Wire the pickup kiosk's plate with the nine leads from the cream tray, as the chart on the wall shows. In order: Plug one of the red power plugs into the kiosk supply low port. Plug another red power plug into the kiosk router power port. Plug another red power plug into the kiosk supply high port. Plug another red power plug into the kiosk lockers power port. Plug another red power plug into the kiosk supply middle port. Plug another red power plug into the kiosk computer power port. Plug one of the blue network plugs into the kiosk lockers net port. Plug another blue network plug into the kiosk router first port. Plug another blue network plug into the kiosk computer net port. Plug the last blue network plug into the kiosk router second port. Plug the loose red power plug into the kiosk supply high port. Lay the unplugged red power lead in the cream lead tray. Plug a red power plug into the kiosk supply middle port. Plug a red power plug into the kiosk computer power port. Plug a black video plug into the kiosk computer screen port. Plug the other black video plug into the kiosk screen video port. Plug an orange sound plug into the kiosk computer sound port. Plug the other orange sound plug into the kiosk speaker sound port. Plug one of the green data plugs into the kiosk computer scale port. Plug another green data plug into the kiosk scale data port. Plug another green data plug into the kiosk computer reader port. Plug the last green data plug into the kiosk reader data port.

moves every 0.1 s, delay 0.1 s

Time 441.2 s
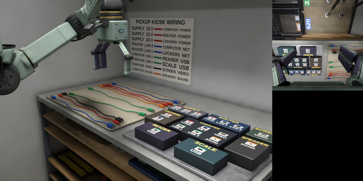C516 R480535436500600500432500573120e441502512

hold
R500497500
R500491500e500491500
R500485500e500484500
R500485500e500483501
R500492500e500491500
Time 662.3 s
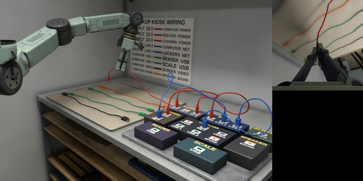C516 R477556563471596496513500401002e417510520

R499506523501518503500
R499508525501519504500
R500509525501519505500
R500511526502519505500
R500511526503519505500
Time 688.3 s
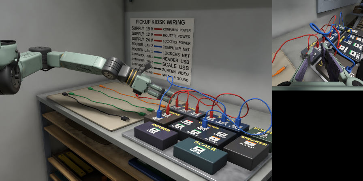C516 R527569488589545492490500400024e389534528

R472486521503507515500e478455489
R479490525502509514508e486486495
R482492530503510515500e493506501
R483493532503511515509e499511503
R483493534504512515500e507505502
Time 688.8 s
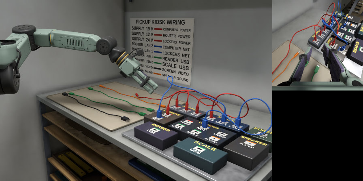C516 R512562500572567484477501403037e379517525

R483492536505513516508
R484493537506512516500
R485495537507511515507
R487498538507512514500
R489501539508512514506
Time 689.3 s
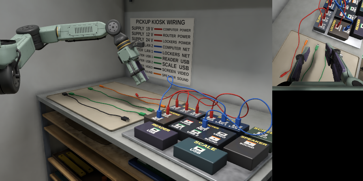C516 R503559518547586478457500410051e385516525

R492505541509512514500
R495508543510512514505
R496511543510511513500
R497512543510511513504
R497513544511512512500
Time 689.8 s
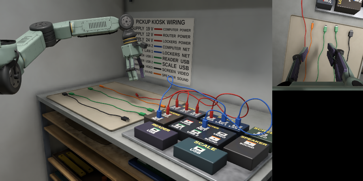C516 R499562540520597484438500421061e400513524

R497514542511512511500
R497517540511510510500
R498520535510508508500
R499522528509507506500
R499521521507505504503
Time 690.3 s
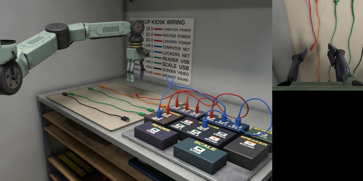C516 R497570561500600499424499435064e416515522

R500515513504503502503
R500507505502501501503
hold
hold
hold
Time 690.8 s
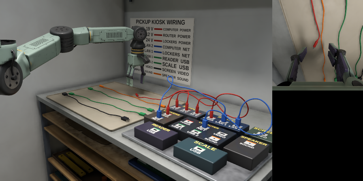C516 R496576566496600505421500438067e419518522

hold
R501504501499506500489
R501508501499511499476
R502512500498515499500
R502513500498517499466
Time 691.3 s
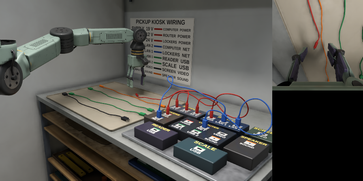C516 R497578567497600505415500447060e418519522

R503514500498518499500
R502514500497517499472
R502514500497516499500
R502512500498513499500
R501511500499508499500
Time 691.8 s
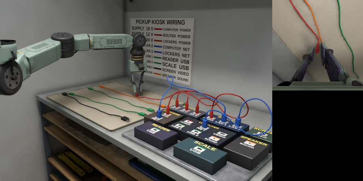C516 R498586567500600500403500475020e419524523

R500509501500503500500
R500509501
R501508500
R503505500
R505503500
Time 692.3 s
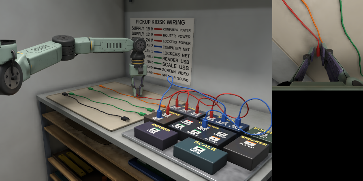C516 R498590567500600500402500480020e419527523

R507501501
R508502501
R508503501501500500500
R506504501503500500500
R503503500505500500500
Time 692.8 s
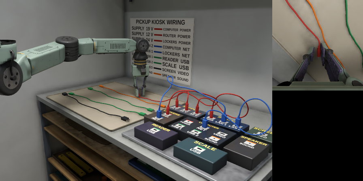C516 R502591567499600501402499480020e423528522

R500502500505500500500
R500501500503500500500
hold
hold
R500501500500500500488
hold
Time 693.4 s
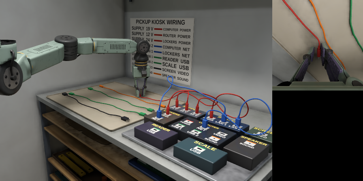C516 R502591567499600506402500480020e422527522

hold
hold
R500500500
hold
hold
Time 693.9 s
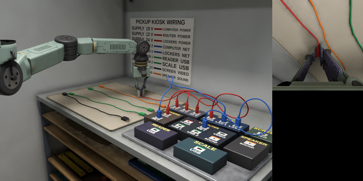C516 R502592567499600506402500480011e422527522

R500500500500500500490
hold
hold
hold
hold
R501494499500496500500
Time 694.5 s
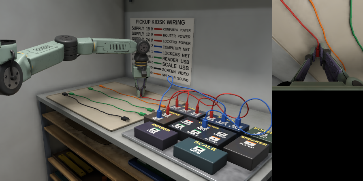C516 R502592567499600506402500480011e422527522

R501487497499491500500
R501480495498486499500
R501477494497484499500
R502471493496482499500
R503468492495482498500
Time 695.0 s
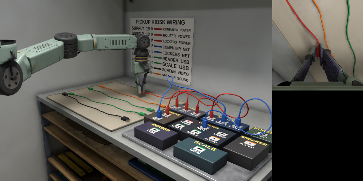C516 R502584565499600504407500463011e423524522

R503466492495482497500
R502465491495482497500
R503463491495482497500
R503463492495482496500
R503463492496482496500
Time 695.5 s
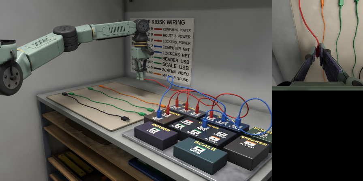C516 R504566561504600495425500434011e423516520

R502463491496482496500
R504465487496482495500
R505468483496482494500
R507472476496483494500
R510476469496482493500
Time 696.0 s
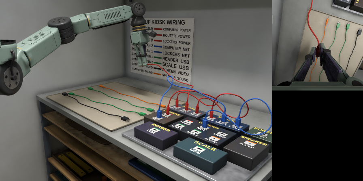C516 R506547555515598492450500413011e419508518

R512481461497482493500e479492503
R513484456497483492500e480499505
R513485456497483492500e483503505
R513485456498483492500e490506505
R514486454498483492500e493503503
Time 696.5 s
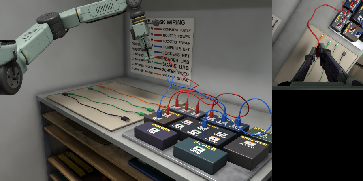C516 R512537535531595495481501402011e409504520

R514488454499484492500e497501501
R515491452500484491500e501501500
R515495452500485491500e506505501
R515500451500487492500e511505500
R515503448500488491500e515501497
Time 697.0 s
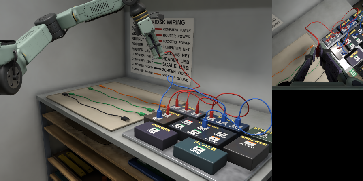C516 R520531510545589506511501401011e408506520

R515505447501488491500e521504496
R515505449502488491500e526500492
R516506449502489492500e532500489
R515507450502489492500e536501486
R513510454503489490500e536504486
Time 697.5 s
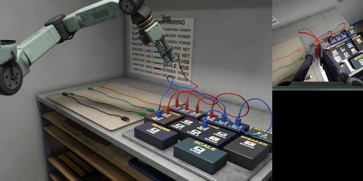C516 R529534483556581519532501405011e420506517

R511515460505489489500e537509485
R509520469506489488500e532509486
R508525475506490487500
R507529480508490486500
R506531483508490487500
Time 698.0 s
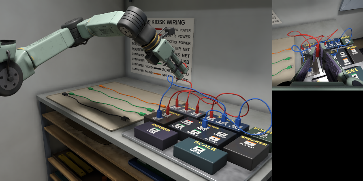C516 R535542463565565538551500414011e438509510

R505531485509491487500
R504532485510491487500e534504471
R505530487510492487500e533505469
R506526491509493489500e529508471
R507524497508495491500e523506474
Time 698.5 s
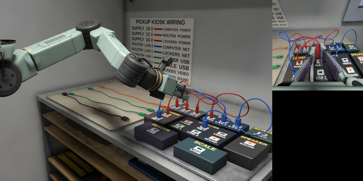C516 R538559455570540559564500423011e455512497

R508521501507497492500e517501478
R507516504505499493500e511502485
R506512505504500495500
R503507504
hold
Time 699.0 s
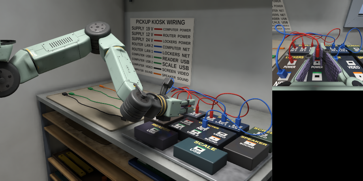C516 R542569456571522567568500427011e463514488

hold
hold
R501507500
R501513500e504502495
R500513500e505497490
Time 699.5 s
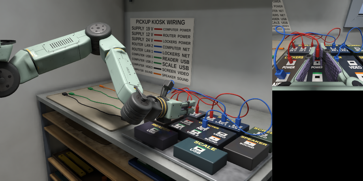C516 R542571456571522567568500427011e463515488

R500509500e504496491
R500506501e502499496
R501505501e501501498
R501504501
R500503500
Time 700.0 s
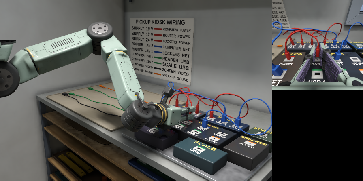C516 R542575456571522567568500427011e465515485

R500503500
R499504500499499501500
R498504498
R497505497
hold
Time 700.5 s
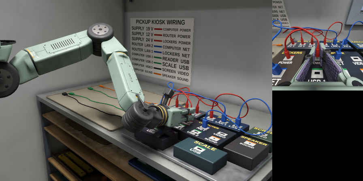C516 R542576456571522567569500428011e466516484

R496504497
hold
hold
hold
R497507497
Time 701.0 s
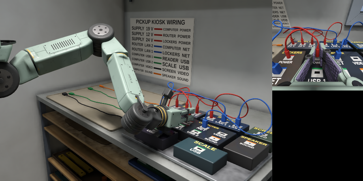C516 R542576456571521567569499428011e466516484

R497509497
R498510498498501503500
R498511498
R498512498497500504500
R498514498
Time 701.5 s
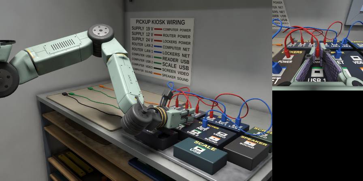C516 R542577456571521567569499427011e466516484

R499516499
R499518499497501505500
R499517499497501505500
hold
hold
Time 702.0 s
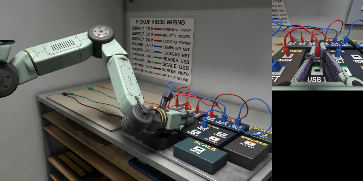C516 R542578456571521567569499427011e466517484

R499509499499500503500
R499504499500500502500
R499501499500500501500
R499499499
hold
